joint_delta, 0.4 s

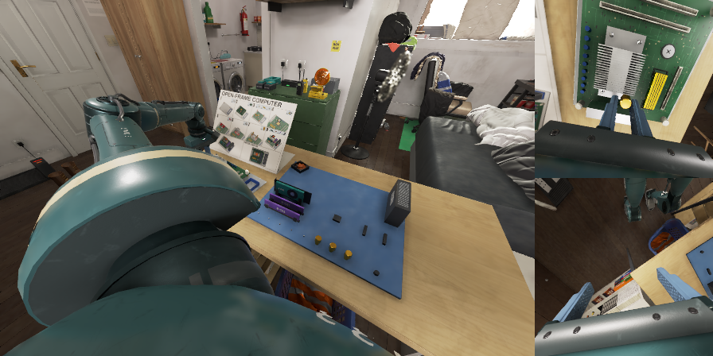R joints 113 67 -81 123 -65 109 -119, 328 -269 295, 1 1 -100, 0 100 1, 110. L joints 71 102 -92 60 104 -74 64, 199 750 65, 0 0 -100, -95 -31 0, 22. Torso joints 380. Base. Head 57 40. Camera 75 70 498, 42 64 -64, 84 -54 0

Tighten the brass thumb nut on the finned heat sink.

R500500500500500500501500 L480525505535510519730499 B500500499
